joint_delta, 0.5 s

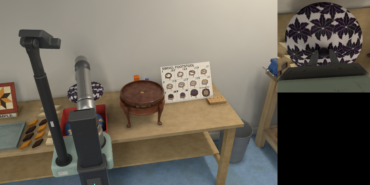R joints -1 60 8 53 -8 67 8, 731 58 172, 0 0 -100, 0 -100 0, 35. Torso joints 558. Base. Camera -1109 -142 1224, 84 -11 -53, -16 -99 -5

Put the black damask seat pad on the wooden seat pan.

R578358503639510503437490 B500500500
